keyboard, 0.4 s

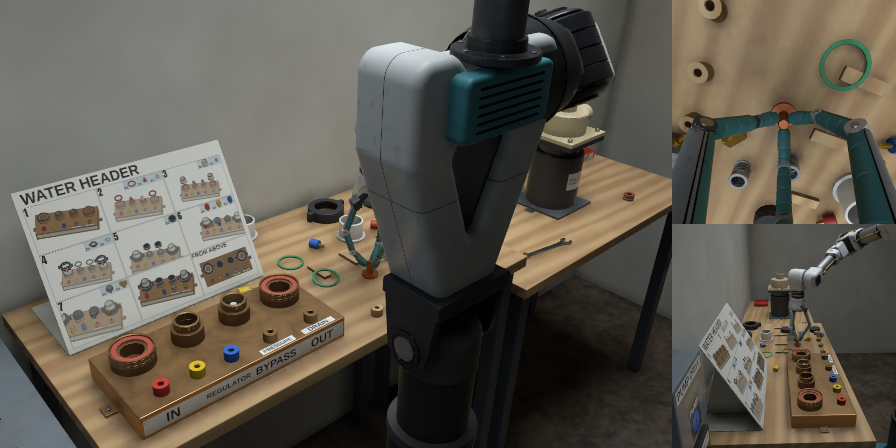R 84 751 1253, 0 100 0, -52 0 85, 12, tips 0 -13 199, 10 6 200, -10 6 199. Base. Camera 787, 1 47 88, 100 -1 0

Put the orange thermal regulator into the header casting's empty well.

> r15 x12 thumb 0 9 -3 index -10 -6 -4 middle 10 -5 -4
